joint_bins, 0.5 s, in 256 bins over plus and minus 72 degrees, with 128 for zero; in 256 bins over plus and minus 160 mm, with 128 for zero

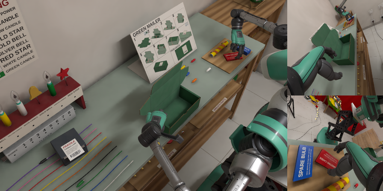R joints 92 49 -100 35 119 -111 -162, 488 -467 51, 8 12 -99, -83 56 1, 70, tips 15 5 124, 23 90 126, 6 89 125, -10 40 66, -21 39 59. L joints 119 102 -110 121 -54 55 127, 409 293 167, 14 -23 -96, -48 84 -27, 62, tips 15 -8 124, 24 -85 126, 6 -85 125, -10 -40 66, -21 -39 60. Torso joints 220. Base. Camera 9 809 1142, 45 -46 -76, -72 -69 0

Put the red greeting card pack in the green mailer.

121 120 129 114 127 130 120 184 128 127 128 128 127 128 128 126 128 128 128 128 128 128 128 128 127 128 128 128 128 128 166 128 128 128 128 128 128 128 128 128 128 128 128 128 128 128 128 128 128 128
